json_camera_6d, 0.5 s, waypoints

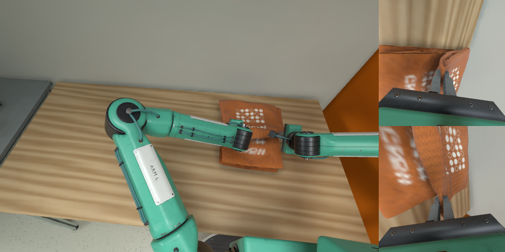R 399 40 865, 6 -10 99, 8 -99 -11, 8. L 185 21 878, 7 -10 99, 9 -99 -10, 7. Base. Camera 884, 1 -56 -83
{"right": {"position": [0.399, 0.040, 0.865], "rotation": [-0.995, -0.087, 0.052, 0.081, -0.991, -0.106], "gripper": 0.008}, "left": {"position": [0.185, 0.021, 0.878], "rotation": [-0.993, -0.102, 0.065, 0.095, -0.990, -0.105], "gripper": 0.007}, "base": [0.000, 0.000, 0.000]}

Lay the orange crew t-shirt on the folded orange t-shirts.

{"right": {"position": [0.392, 0.107, 0.875], "rotation": [-0.995, -0.088, 0.050, 0.079, -0.985, -0.154], "gripper": 0.006}, "left": {"position": [0.179, 0.088, 0.887], "rotation": [-0.993, -0.095, 0.062, 0.085, -0.985, -0.152], "gripper": 0.006}, "base": [0.000, 0.000, 0.000]}
